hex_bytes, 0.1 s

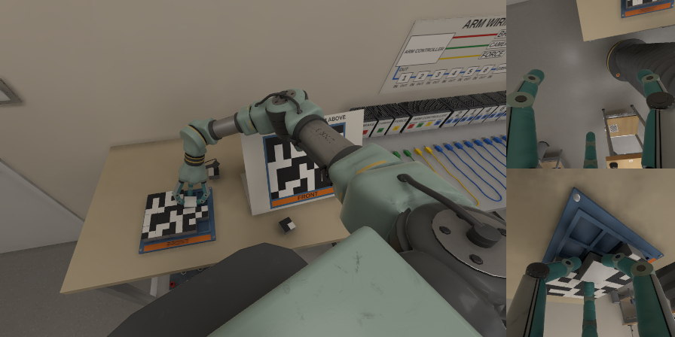R -214 623 384, -22 92 -32, 27 -26 -93, 39, tips 0 -25 145, 26 12 146, -26 12 146. L -497 264 6, 0 100 0, 86 0 52, 142, tips 0 82 147, 71 -41 147, -71 -41 147. Base. Head -31 50. Camera 671, 0 77 64, 100 0 0

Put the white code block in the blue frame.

8047FA808800800800D4B800800800800800800800800800800800800800800800000800800800800800800800800800800800800800800
